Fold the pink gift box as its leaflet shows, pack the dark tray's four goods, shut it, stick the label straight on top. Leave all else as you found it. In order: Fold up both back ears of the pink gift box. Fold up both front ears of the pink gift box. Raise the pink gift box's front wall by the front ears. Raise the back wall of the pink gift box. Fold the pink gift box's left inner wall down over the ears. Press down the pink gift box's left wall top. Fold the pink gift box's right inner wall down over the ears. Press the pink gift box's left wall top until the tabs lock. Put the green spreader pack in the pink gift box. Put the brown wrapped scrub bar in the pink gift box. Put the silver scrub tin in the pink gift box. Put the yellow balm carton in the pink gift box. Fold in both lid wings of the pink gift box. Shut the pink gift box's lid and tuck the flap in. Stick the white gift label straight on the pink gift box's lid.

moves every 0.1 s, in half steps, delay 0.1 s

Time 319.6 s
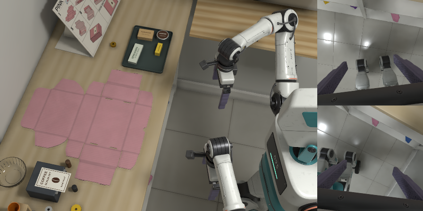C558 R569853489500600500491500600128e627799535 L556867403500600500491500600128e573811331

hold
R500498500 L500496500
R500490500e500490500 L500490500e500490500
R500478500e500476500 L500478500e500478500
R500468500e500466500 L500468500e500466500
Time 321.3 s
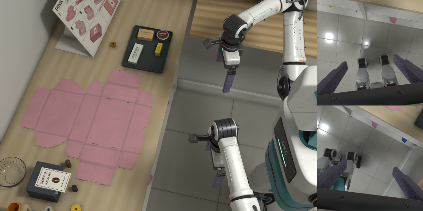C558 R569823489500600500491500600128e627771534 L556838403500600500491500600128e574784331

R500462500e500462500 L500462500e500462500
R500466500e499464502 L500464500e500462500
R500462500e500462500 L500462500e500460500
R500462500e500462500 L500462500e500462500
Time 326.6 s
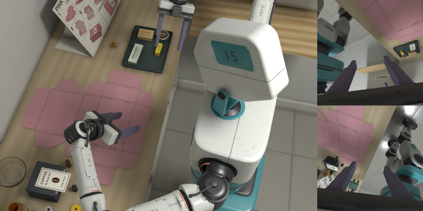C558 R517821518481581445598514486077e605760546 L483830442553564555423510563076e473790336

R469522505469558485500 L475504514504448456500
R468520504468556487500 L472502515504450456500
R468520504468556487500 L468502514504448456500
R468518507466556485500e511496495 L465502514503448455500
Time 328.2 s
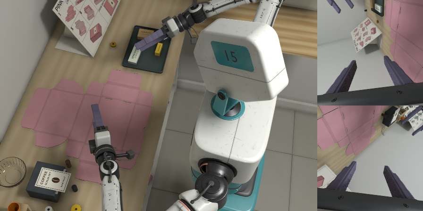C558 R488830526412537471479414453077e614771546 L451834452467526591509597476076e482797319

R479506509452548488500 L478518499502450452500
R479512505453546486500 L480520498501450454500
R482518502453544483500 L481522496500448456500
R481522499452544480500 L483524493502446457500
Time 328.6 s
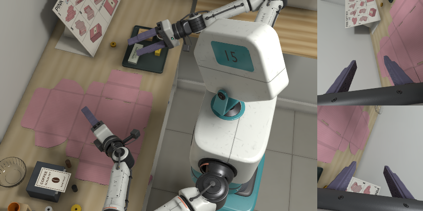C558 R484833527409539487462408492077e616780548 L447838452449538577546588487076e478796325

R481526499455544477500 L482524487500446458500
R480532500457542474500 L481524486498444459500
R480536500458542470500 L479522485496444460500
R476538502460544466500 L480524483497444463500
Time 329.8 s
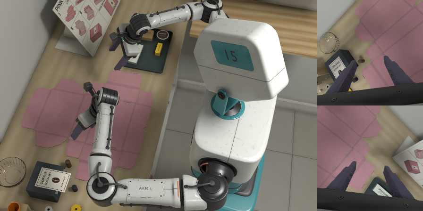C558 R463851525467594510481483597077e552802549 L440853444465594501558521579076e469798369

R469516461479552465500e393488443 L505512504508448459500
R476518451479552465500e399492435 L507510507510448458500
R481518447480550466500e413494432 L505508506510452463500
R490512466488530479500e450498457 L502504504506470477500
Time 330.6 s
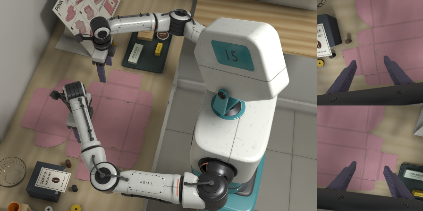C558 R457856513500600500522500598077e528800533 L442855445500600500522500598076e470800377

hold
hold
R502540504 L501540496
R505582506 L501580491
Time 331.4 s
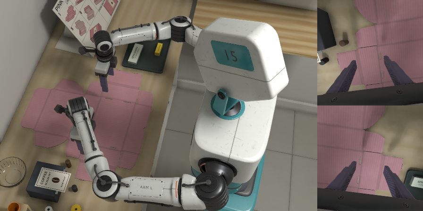C558 R458880515500600500522500598077e531811532 L442880443500600500522500598076e472812374

R503568502 L501566496500500500500
R502550501 L501550498
R500534500 L502534501
R498522499 L500524500
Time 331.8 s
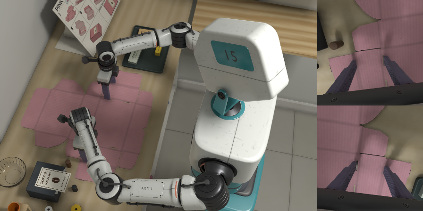C558 R459891515500600500522500598077e532816531 L442891442500600500522500598076e474817374

R500510500
hold
hold
R499508502
R499510502
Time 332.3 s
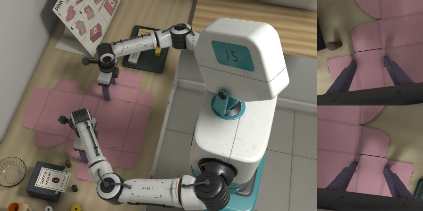C558 R458893515500600500522500598077e532817530 L442893442500600500522500598076e474818375

hold
hold
hold
R518510503500504500500e516498516 L508506503500504500500
R535510506500508500500 L517506507500508500500
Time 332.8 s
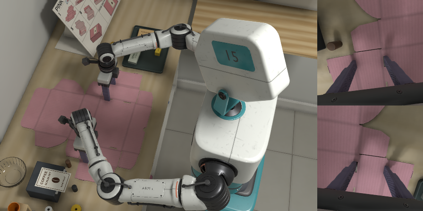C558 R458893515500600500522500598076e531817530 L442892442500600500522500597076e474818375

R547510507501510498500 L522508511498508499500
R548510505500510497500 L523508512500508497500
R548510505500508497500 L525508510500510497500
R548510505500508497500 L525508510498510499500
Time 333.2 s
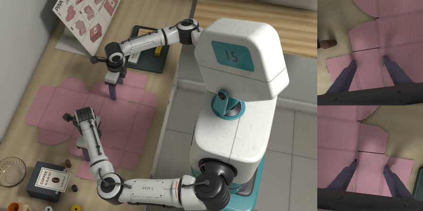C558 R468893516499600500529500596076e540817538 L446892445500600500529500596076e474818375

R548510505500510497500 L526508512500510500500
R549510503500510497500 L526508512500510500500
R548510502500508497500 L525508513500510497500
R545510503500508497500 L523508512500508497500
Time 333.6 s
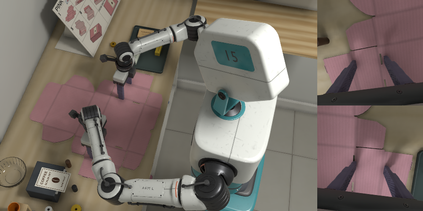C558 R477893517498600501535500594076e548817543 L451892447499600500536500593076e475819376

R529510504
R516510502
hold
hold
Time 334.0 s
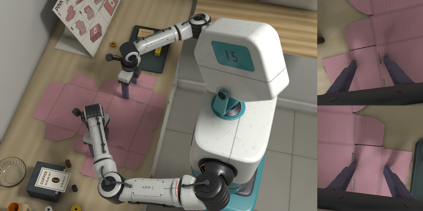C558 R480893517499600500537500593076e551817544 L452893448500600500537500593076e475819376

R508510503500508497500 L490506510500508500500
R509510504500514497500 L478506516500514500500
L479506515
L491506506500502500500
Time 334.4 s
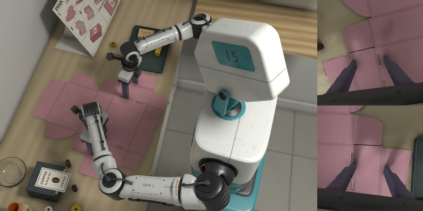C558 R481893518499600500543500590076e551818544 L450892450500600500543500590076e475818380

hold
hold
R500486503 L494486501
R492466504498500499500 L489466502
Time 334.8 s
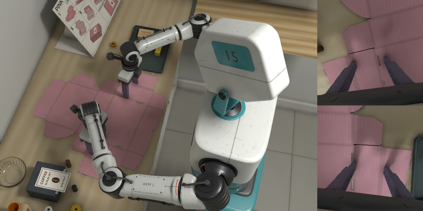C558 R481893518500600500543500590076e551818544 L449892450500600500543500590076e475818380

R456462513496496502500 L463464503504494498500
R423478521494490501500 L434476502507490497500
R408492525493488503500e430488464 L426498503507488497500
R414502524495490504500 L434512506507490497500
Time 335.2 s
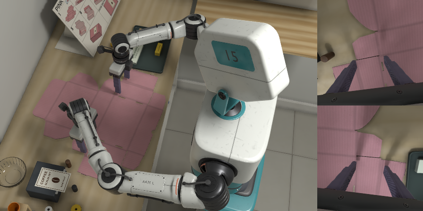C558 R469887521499600496538503592077e545816542 L439886451502600503539496592076e474815382

R444518516498494503500 L462522505
R475534507 L488530503502498501500
R492534501 L499530502
R496524499 L499522502
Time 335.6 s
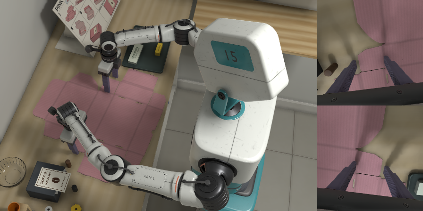C558 R459891524499600494535506594077e535815534 L432892451503600506535494594076e476814389

R500514500
L500510500
hold
hold
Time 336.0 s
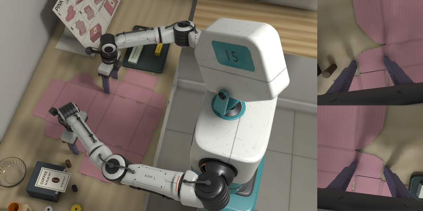C558 R459893524498600495535505594076e535817533 L432893451502600505535495594076e477815390

R500502497 L500504503
R496500495 L501500506
R494500491 L503500510
R495498489 L505498514
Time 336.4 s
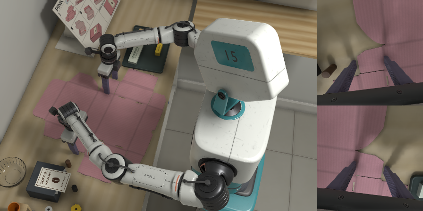C558 R458893523498600495535505594077e534817533 L432893452502600505535495594076e477815391

R497488493 L505488511
R497476493 L503476507e494484495
R495470489 L504470508
R497470488 L505470511
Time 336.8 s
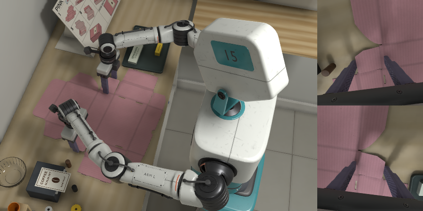C558 R458890522498600495535505594077e534816533 L433889453502600505535495594077e477813391

R495472486 L507472515
R495476489496498502500 L505474514503500500500
R501490508489498505500 L499490494510500497500
R510506527484500506500 L492510474516500494500
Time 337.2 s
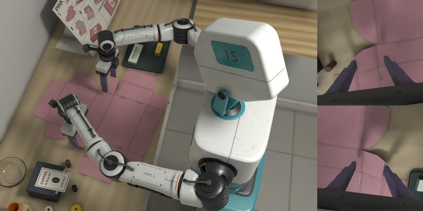C558 R458884521497600494534507594077e534814534 L433884455502600506535493594077e476811391

R510526524477500508500 L490526473524500490500
R503532510473500510500 L495532489528500488500
R500522503483500507500 L500522497517500493500
R500508503 L500508500
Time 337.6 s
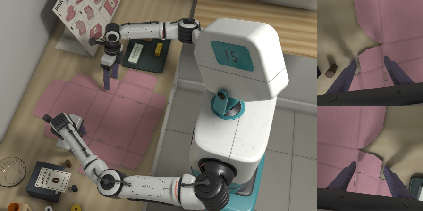C558 R459890524491597476533525591077e540818537 L432890451509597524533474591076e474817377

hold
hold
R495496489490500503500 L503496510510500497500
R492492480481500506500 L507492517520500492500
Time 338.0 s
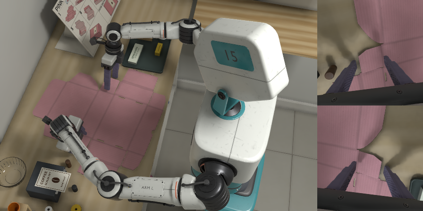C558 R459890524491596475533527591077e540818537 L432889451509596525534473590076e474818378

R494484484473500510500 L505486514525500489500
R497476490467500511500 L503478510531500488500
R495466486466500513500 L505468514533500489500
R493464483472500512500 L507462517530500489500
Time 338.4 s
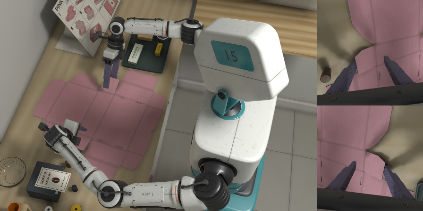C558 R458884521483586453530550581077e543820538 L433884454517587547530450581077e475822370

R490460473483500507500e503492507 L510460527519500494500
R486462461 L513462537507500497500e496488509
R482472453 L518472547e495482524
R480486449 L519486553
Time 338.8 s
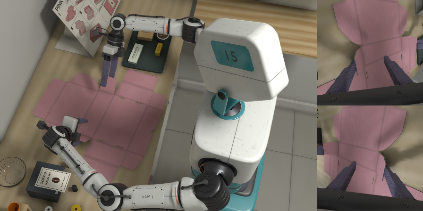C558 R455877514480582447528557577077e543818539 L436877461520582554528443577076e474820371

R478494445493500503500 L521494557507500497500
R479498443486500505500 L521498557514500495500
R481508447477500508500 L520510551523500492500
R483518456470500511500 L517518544530500489500
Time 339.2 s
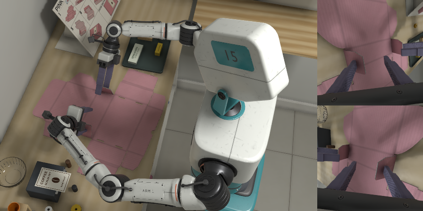C558 R451876503478578441527563573077e541820537 L440876472522577559527437573076e476821377

R486530468473500510500 L511530533527500490500
R491532479481500509500 L508532523519500494500
R497522488 L506522512
R501504498500502500500 L500504500500500500500
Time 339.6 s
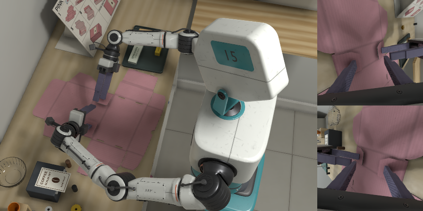C558 R449882497474565429522576561076e540827532 L442882479527565572523424560076e480827381

R505484511514500495500 L497486488485500504500
R508468526528500488500 L490470476471498509500
R513470537535500486500 L486470465466500513500
R517480542535500486500 L486480458465500514500
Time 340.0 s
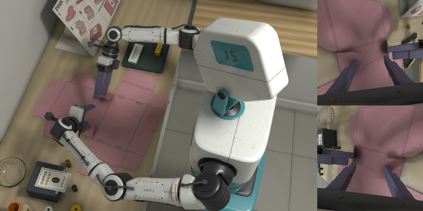C558 R450877501478578441527562573077e540822535 L440877474522577559527437573076e477822379

R525470550533500489500 L487470446466500513500
R539450555530500489500 L492454433469500512500e477456466
R559448548529500487500 L512448425470500511500e480460453
R577458531529500487500e542460538 L534456426471500509500e483466448
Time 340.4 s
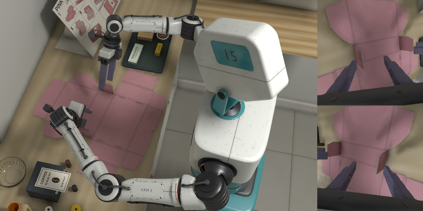C558 R457869511484590459531543585077e542815540 L439870462514590541531457585076e473815375

R591480507527500490500 L561480436471502509500
R601502487524500490500 L583500446474502508500
R604516476523498489500 L592512451475500507500
R601522477521498491500 L592520451476500505500
